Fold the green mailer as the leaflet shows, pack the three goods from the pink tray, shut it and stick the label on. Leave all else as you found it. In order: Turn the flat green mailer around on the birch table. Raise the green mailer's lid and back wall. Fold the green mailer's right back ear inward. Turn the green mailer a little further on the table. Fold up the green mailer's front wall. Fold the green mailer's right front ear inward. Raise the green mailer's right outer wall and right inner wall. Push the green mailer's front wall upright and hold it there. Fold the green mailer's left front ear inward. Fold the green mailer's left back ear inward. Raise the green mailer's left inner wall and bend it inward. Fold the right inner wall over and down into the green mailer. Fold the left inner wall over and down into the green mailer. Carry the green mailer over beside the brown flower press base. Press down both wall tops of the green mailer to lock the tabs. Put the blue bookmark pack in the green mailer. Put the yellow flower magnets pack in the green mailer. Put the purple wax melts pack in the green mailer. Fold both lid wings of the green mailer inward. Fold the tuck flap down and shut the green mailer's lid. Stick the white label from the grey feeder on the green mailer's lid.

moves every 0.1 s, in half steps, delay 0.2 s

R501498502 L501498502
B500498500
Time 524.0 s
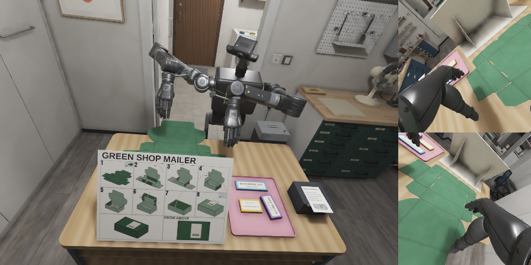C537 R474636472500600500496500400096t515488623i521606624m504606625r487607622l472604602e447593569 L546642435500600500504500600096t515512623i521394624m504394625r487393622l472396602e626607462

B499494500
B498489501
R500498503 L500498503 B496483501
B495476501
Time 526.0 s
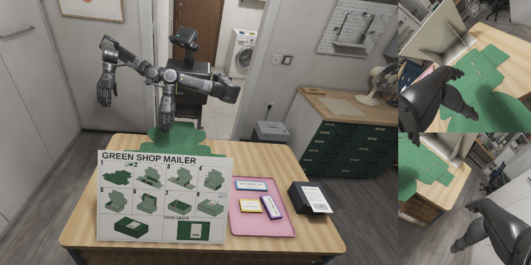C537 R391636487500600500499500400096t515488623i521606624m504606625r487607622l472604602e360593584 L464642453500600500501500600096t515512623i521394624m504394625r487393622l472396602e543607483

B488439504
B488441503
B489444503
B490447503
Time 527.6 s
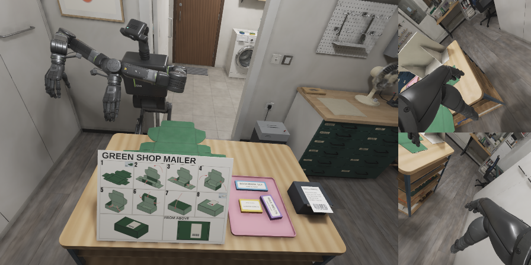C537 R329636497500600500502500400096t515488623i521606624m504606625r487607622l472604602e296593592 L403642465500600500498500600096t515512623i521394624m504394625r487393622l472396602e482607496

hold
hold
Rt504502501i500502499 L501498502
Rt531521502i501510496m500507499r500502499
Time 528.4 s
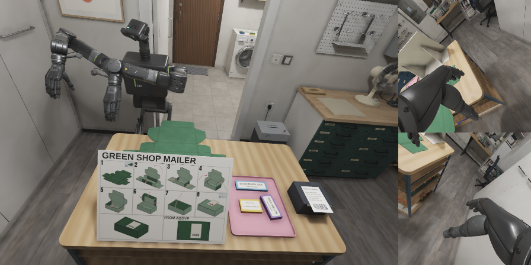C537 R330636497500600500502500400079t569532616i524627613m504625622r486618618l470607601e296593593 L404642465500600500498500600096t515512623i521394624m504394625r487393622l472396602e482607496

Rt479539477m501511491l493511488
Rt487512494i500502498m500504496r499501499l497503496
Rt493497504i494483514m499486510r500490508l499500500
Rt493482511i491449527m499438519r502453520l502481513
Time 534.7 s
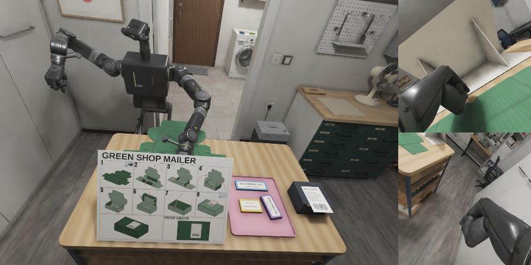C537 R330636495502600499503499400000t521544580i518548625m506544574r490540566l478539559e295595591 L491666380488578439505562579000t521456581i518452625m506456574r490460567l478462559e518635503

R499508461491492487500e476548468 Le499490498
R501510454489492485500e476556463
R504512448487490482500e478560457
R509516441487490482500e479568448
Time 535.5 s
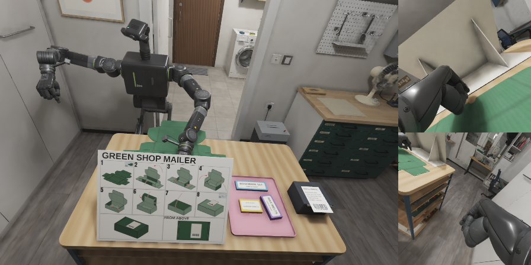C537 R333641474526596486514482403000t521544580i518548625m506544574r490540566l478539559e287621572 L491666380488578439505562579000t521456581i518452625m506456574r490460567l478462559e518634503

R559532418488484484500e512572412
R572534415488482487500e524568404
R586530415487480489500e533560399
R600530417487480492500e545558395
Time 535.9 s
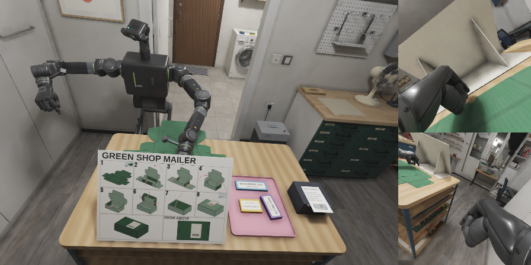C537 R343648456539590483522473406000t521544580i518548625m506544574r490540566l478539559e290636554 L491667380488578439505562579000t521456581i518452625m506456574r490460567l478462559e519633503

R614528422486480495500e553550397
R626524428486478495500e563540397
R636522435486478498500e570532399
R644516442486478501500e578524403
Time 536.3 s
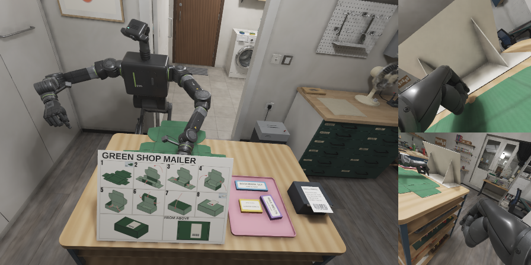C537 R365655439547587482534463413000t521544580i518548625m506544574r490540566l478539559e300646532 L491666380488578439505562579000t521456581i518452625m506456574r490460567l478462559e519634503

R649512453485476503500e584516409
R646506466485478506500e587508419
R648504476483478507500e589502425
R643502485483478507500e589496435
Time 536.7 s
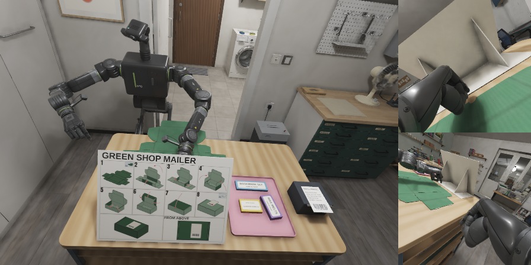C537 R395659428549585482548456424000t521544580i518548625m506544574r490540566l478539559e317650514 L491666380488578439505562579000t521456581i518452625m506456574r490460567l478462559e519634504

R635500491484480509500e586492445
R625496498484482509500e582488453
R612496505484484509500e575488460
R599494510484484509500e566488469
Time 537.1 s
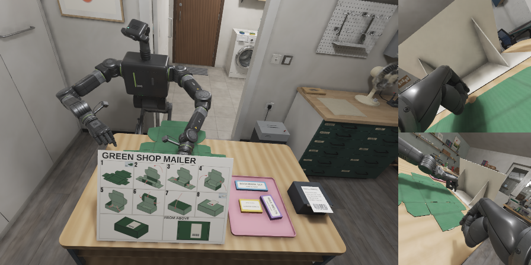C537 R424659424547586480562452438000t521544580i518548625m506544574r490540566l478539559e335648502 L491666380488578439505562579000t521456581i518452625m506456574r490460567l478462559e519633504

R587494511486486508500e561488475
R573494511489488505500e553490481
R557494510491492504500e542492487
R540496511492494503500e530494490
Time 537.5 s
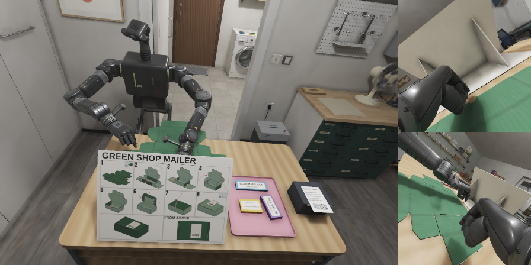C537 R444659426544587477571451450000t521544580i518548625m506544574r490540566l478539559e348645496 L491666380487578439505562579000t521456581i518452625m506456574r490460567l478462559e519633504

R525496507494496502500
R510496503
hold
hold
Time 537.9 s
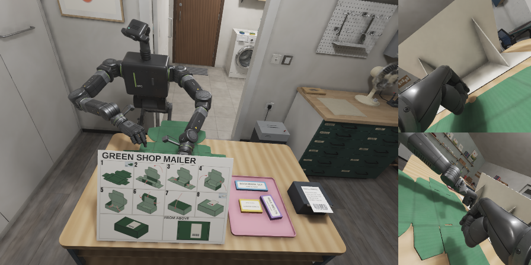C537 R452659427543587474574450456000t521544580i518548625m506544574r490540566l478539559e352644495 L491667380487578439505562579000t521456581i518452625m506456574r490460567l478462559e519634504

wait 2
R498496504
R496496505
R496496505
R498496504
hold
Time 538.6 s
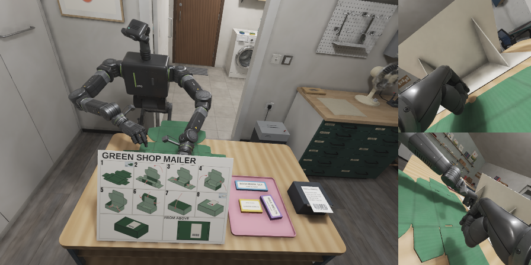C537 R452658427543587474574450456000t521544580i518548625m506544574r490540566l478539559e352644495 L491666380487578439505562579000t521456581i518452625m506456574r490460567l478462559e519634504

hold
R497508502 L498502504
R498522504 L498510504
R498540504 L498518504
R500550503 L498524504
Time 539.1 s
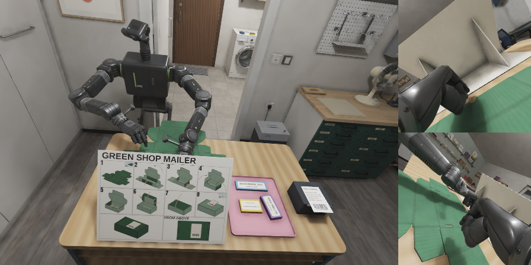C537 R452660427543587474574450456000t521544580i518548625m506544574r490540566l478539559e351645495 L491667380488578439505562579000t521456581i518452625m506456574r490460567l478462559e519634504

R498548501 L498520504
R498536501 L499514506
R498520504 L501504512
R498512504 L507500517
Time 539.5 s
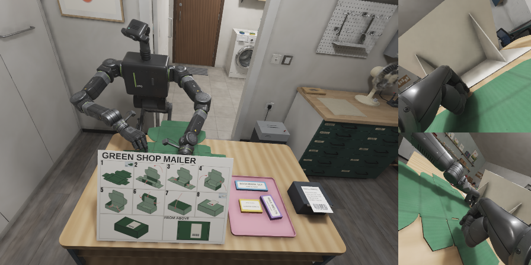C537 R452670427543587474574450456000t521544580i518548625m506544574r490540566l478539559e352651497 L491672380487578439505562579000t521456581i518452625m506456574r490460567l478462559e518638504

R498506504 L514498522502500499500
Ri499499500 L518500524504502499500i499501500
L524498527504502499500
L532498534507500500500i500502499
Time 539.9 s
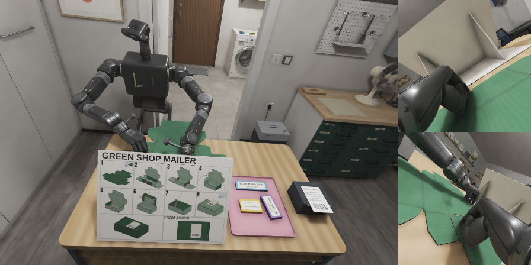C537 R452671427543586474574449456000t521544580i518549625m506544574r490540566l478539559e352652497 L493672383488579440505561579000t521456581i518451625m506456574r490460567l478462559e523638507

L535498541509500499500
R498504501 L538498549509502499500
L538498556512504499500i499499500
Ri500497499 L540498562512502499500
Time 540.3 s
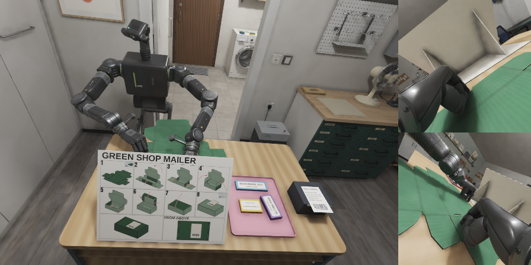C537 R452671427544586474574449456000t521544580i517550625m506544574r490540566l478539559e352652497 L500672390488582444506557582000t521456581i517453624m506456574r490460567l478462559e532634512

L536498566512502499500
R497504502501500502500i500496499 L532498571512502499500
L527498574513502498500
Ri501495498 L523498575513504498500e538468549
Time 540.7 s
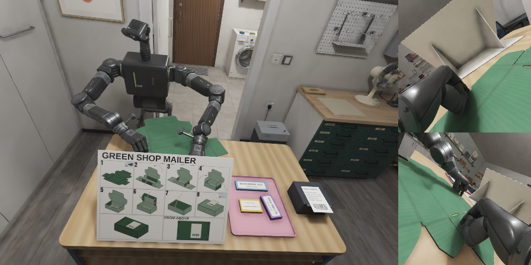C537 R452671427544586474574449456000t521544580i517550625m506544574r490540566l478539559e352652497 L508672403487586450508551586000t521456581i517453624m506456574r490460567l478462559e543628522

L515498575513504498500i499498501e535470551
Ri500498499 L512498578513502498500e533478552
Ri500499500 L505500578513502498500e531486552
Ri500498499 L501500579512502499500
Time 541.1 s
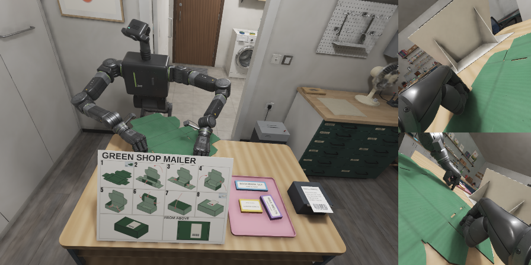C537 R452671428544586474574449456000t521544580i518545624m506544574r490540566l478539559e352652497 L513672419488590458510543590000t521456581i517452625m506456574r490460567l478462559e551622534

Ri500499500 L495498578512504499500i500502499
R497506500i500499500 L489498577513504498500
Ri500498499 L484498576513502498500
Ri500499500 L478500575513502498500i500501499
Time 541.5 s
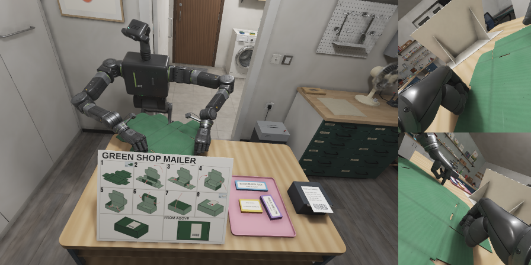C537 R452671428544586474574449456000t521544580i517547624m506544574r490540566l478539559e352652497 L513672435488593466512536593000t521456581i517451625m506456574r490460567l478462559e556622545

L473500574513502498500
L469500572513504498500
L463500569514504499500
Ri500501500 L460500567514502499500e506494518
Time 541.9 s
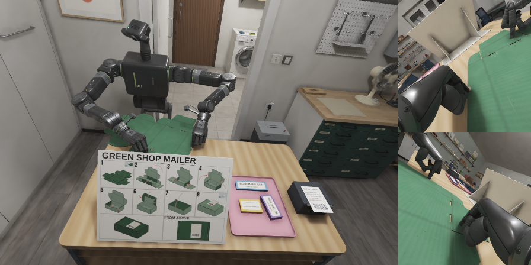C537 R452671428544586474574450456000t521544580i517546624m506544574r490540566l478539559e352652497 L509672451489596474513527595000t521456581i517452624m506456574r490460567l478462559e559623554

L453502564513502498500
L449504562512502499500
Ri499502501 L444508558513502498500
L442514552513502498500i500499500
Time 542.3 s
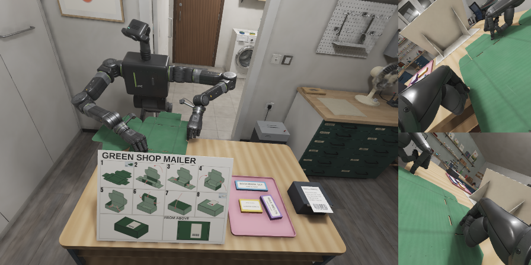C537 R452671427543586474574450456000t521544580i518546624m506544574r490540566l478539559e352652497 L500672465489598483515519597000t521456581i517453624m506456574r490460567l478462559e560622557

L437512549512504499500
Ri499502500 L436506544512504499500
L431502541512502499500i499497500
L427500536512502499500
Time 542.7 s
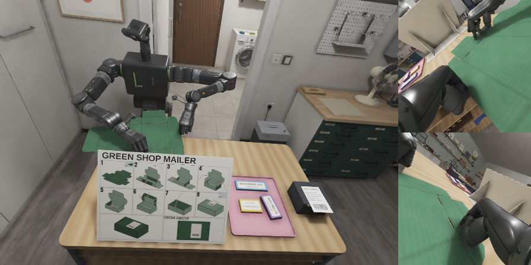C537 R452671427543586474574450456000t521544580i517548624m506544574r490540566l478539559e352652497 L489674476490599491517510598000t521456581i518454624m506456574r490460567l478462559e559621553

Ri499503501 L425498533509502499500i499496501e474474437
L425498530506502498500e465474432
L426498524i499495501e462476431
L429498517i499494501
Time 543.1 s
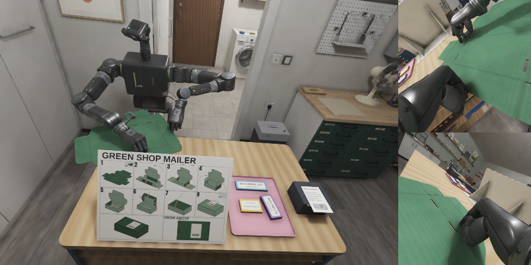C537 R452671427543586474574450456000t521544580i517548625m506544574r490540566l478539559e352652497 L474675483491600499518503598000t521456581i517453624m506456574r490460567l478462559e553617540

L435496513
Ri500499500 L441498511i498494501
Ri500498499 L448498506i498494501
L452498503501500502500i498493501
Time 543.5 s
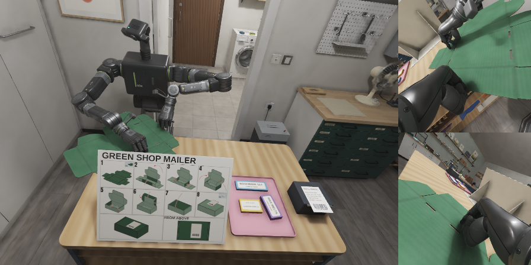C537 R452671427543586474574450456000t521544580i517550625m506544574r490540566l478539559e352652497 L460675487491600499518502598000t521456581i517452625m506456574r490460567l478462559e545614527

L458498501e463490463
Ri500497499 L462498498e464484467
L466498498e466492470
L470496500i498494501e470496475
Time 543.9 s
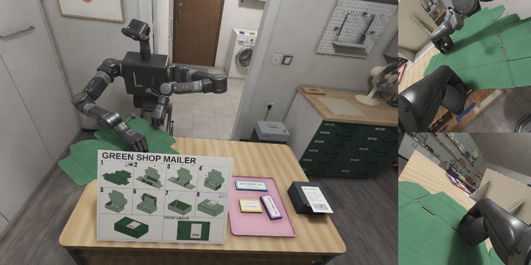C537 R452671427544586474574449456000t521544580i517550625m506544574r490540566l478539559e352652497 L451675487491600500518502598000t521456581i517450625m506456574r490460567l478462559e537612518

Ri499500500 L477500502
Ri500499500 L481496501
R500502503 L489492505
R500498503i500497499 L495484511i499495501
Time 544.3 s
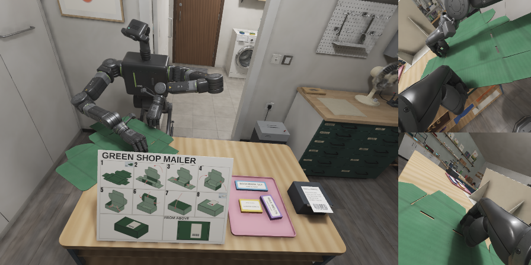C537 R452671427543586474574449456000t521544580i517549625m506544574r490540566l478539559e352652497 L445675486491600500518502598000t521456581i517449625m506456574r490460567l478462559e532611514

R500486503i500496499 L500470510
R500474503 L499458508
R498468501 L499462506i500501500
R497474502i500501500 L498476504i500503499
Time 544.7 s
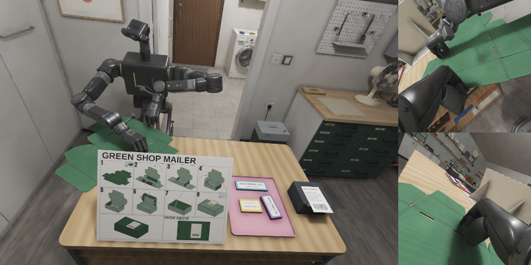C537 R452670427543587475574450456000t521544580i517547624m506544574r490540566l478539559e352650497 L445670488490600500518502598000t521456581i517449626m506456574r490460567l478462559e532608515

R500484503 L498488501
R500492503 Li500502499
hold
hold
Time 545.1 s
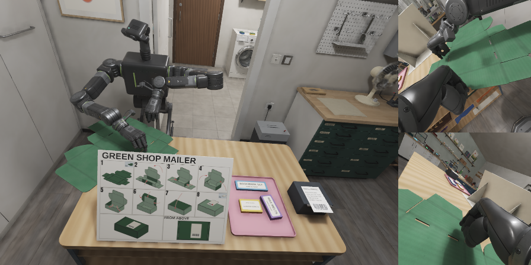C537 R452666427543587475574450456000t521544580i518545624m506544574r490540566l478539559e352649496 L445666488491600500518502598000t521456581i517452625m506456574r490460567l478462559e532606516

L500498503
hold
L500496503
hold
L500498503
hold
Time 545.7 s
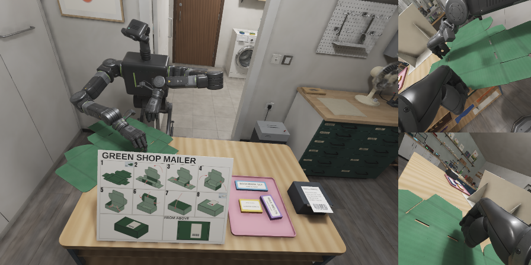C537 R452666427543587475574450456000t521544580i518545624m506544574r490540566l478539559e352649496 L445666488491600500518502598000t521456581i517452624m506456574r490460567l478462559e532606516

hold
R500492503 L498492504e502506499
R500474503e514498509 L498478504499500498500e503522498
R500454503497500500500e526494518 L498460504e504530499
R499442506e532484524 L500446503e504526505
R498442504e533476521 L500442503498500501500e500518507
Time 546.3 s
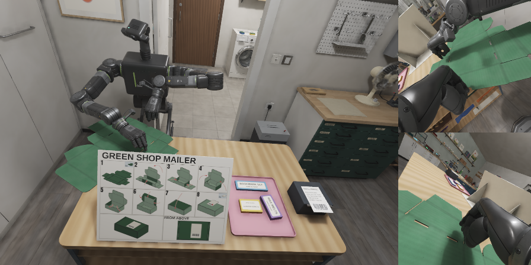C537 R452662427543587474574450456000t521544580i518545624m506544574r490540566l478539559e354648498 L445663488491600500519502598000t521456581i517452624m506456574r490460567l478462559e533609516

R498448501e530470518 L498448501e499510508
R498458501e527470517 L500456500500500500500e496504508
R498460501e527468517 L498458501e494502509
R498462501e529468519 L498460501e491506509
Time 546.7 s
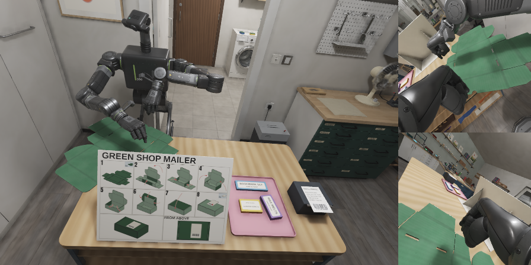C537 R452651428543586474574450456000t521544580i518545624m506544574r490540566l478539559e360642502 L445652489491600499519503598000t521456581i517452624m506456574r490460567l478462559e533611517

R498470501501500502500e531472519 L498468501500500500500e490512510
R498488501e528488514 L498486501502500499500e490528507
Re518502507 Le491530501
R497504500502500499500
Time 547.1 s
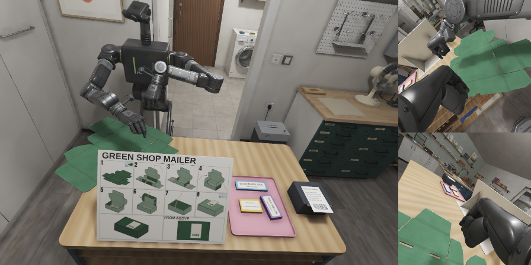C537 R452644428543587474575450456000t521544580i518545624m506544574r490540566l478539559e365637506 L445644489491600499519502598000t521456581i517452624m506456574r490460567l478462559e531614519

hold
hold
hold
B505501500
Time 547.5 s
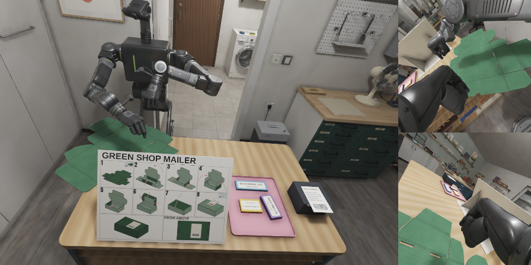C537 R452645427543587475575450456000t521544580i518545624m506544574r490540566l478539559e366638506 L445645488491600500519502598000t521456581i517452624m506456574r490460567l478462559e530616519

L498498501 B516502500
B525502501
R501502492500500500500 B526502501
B516502501
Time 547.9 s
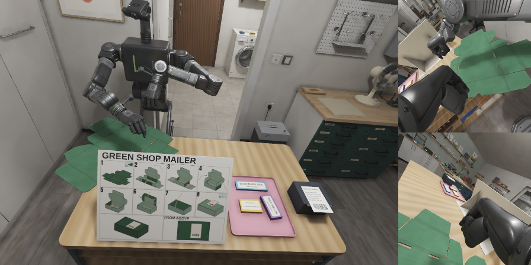C537 R452644425543587474575450456000t521544580i518545624m506544574r490540566l478539559e367638501 L445644486491600499519502598000t521456581i517452624m506456574r490460567l478462559e531616514

hold
hold
hold
hold
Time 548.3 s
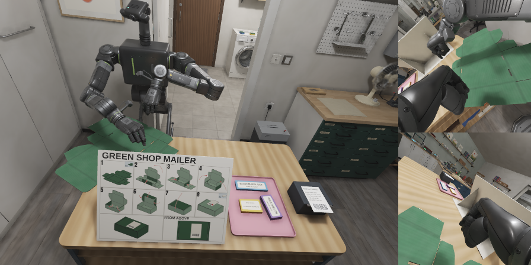C537 R454645416543587475575450456000t521544580i518545624m506544574r490540566l478539559e367638496 L446645478491600500518501598000t521456581i517452624m506456574r490460567l478462559e532616510

hold
hold
hold
hold
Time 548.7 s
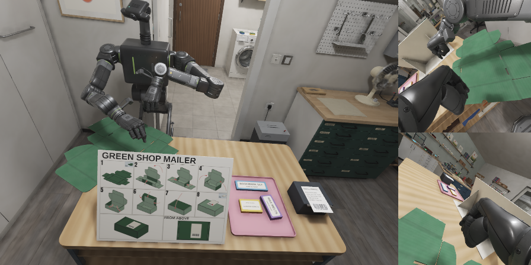C537 R454645418543587475575450456000t521544580i518545624m506544574r490540566l478539559e368638496 L446645479491600500518502598000t521456581i517452624m506456574r490460567l478462559e532616510

hold
hold
R484500509504504495500
R469500518507510490500
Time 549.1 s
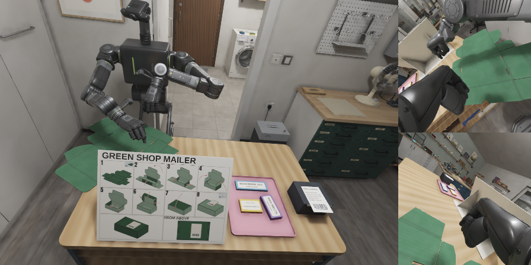C537 R454645418543587475575450456000t521544580i518545624m506544574r490540566l478539559e367638496 L446645479491600500518502598000t521456581i517452624m506456574r490460567l478462559e532616510

R444502531510516483500
R429502542513520478500
R418506547517524475500
R418504547518524474500 L497498502
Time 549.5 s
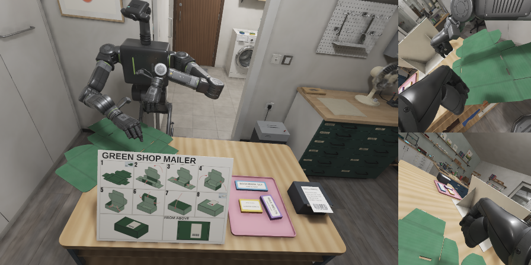C537 R446645422548584476566447447000t521544580i518545624m506544574r490540566l478539559e357647502 L446645479491600500518502598000t521456581i517452624m506456574r490460567l478462559e532616510

R418506547518524474500 L495504494496504501500
R420506546518524474500 L489512485490510503500
R420508546518524474500 L484522475482518506500
R418508547516524474500 L478528467477524509500
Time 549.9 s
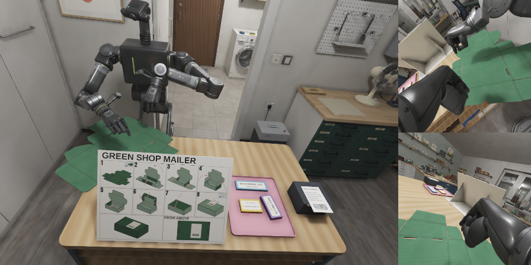C537 R430646432559577476545444430000t521544580i518545624m506544574r490540566l478539559e343658515 L445646478491600498520504598000t521456581i517452624m506456574r490460567l478462559e532617511

R419510545516524474500 L476532460473526510500
R420510543518522474500 L476534460471526511500
R418512540518522474500 L478538459471526511500
R417514539518524474500 L478540459471526511500
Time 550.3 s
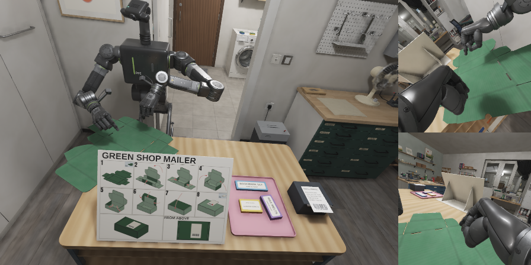C537 R413648441568568474521447418000t521544580i518545624m506544574r490540566l478539559e333666531 L441652470484597484535521591000t521456581i517452624m506456574r490460567l478462559e535625515

R417518536518524474500 L477540462471526511500
R418518533517524475500 L480544465473528510500
R414522528517524475500 L484548467473526510500
R416524524518524474500 L487550472473524510500
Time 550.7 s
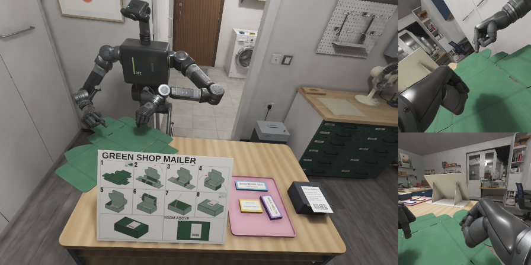C537 R396651448575558470498457410000t521544580i518545624m506544574r490540566l478539559e326670548 L435660461472591469549541577000t521456581i517452624m506456574r490460567l478462559e536633520

R417528519518524474500 L490546483480518507500
R419532512517524475500 L496538491488512504500
R419540505517524475500 L499530496
R423546497517526473500e517514540 L500522500
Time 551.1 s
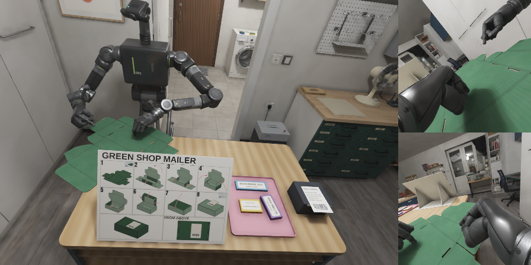C537 R378656452579548463475471408000t521544580i518545624m506544574r490540566l478539559e324671563 L432670456463584461557554561000t521456581i517452624m506456574r490460567l478462559e536640523

R434552484517526473500e529520523 L500522500i499497501
R446560470518524474500e537524503 Li500497501
R464564454517524475500e545526484
R480564443518524477500 Li500498501
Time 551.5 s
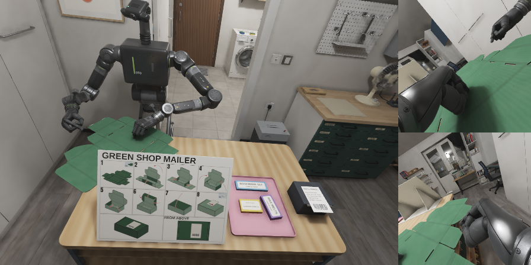C537 R363666451580538454455489412000t521544580i518545624m506544574r490540566l478539559e328675568 L433672456461582459558557558000t521456581i517450625m506456574r490460567l478462559e536641525

R503560433514520482500
R523550429511514487500 L498520497i499500500
R550538429 Li500504499
R563520434 Li501505498
